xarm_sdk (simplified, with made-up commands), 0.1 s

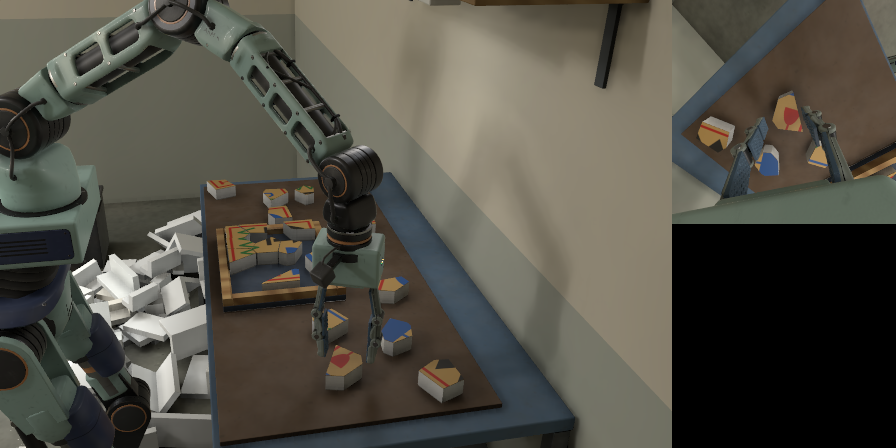R 509 -349 75, 0 0 -100, -92 39 0, 62. Base. Camera 320 -1149 683, 18 88 -44, 98 -20 1
arm.set_servo_cartesian([508.7, -348.7, 74.7, -179.8, 0.2, -113.2])
arm.set_gripper_position(382)
base.move(0.0, 0.0, 0.0)

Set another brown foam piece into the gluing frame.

arm.set_servo_cartesian([508.7, -348.7, 66.7, -179.8, 0.2, -113.2])
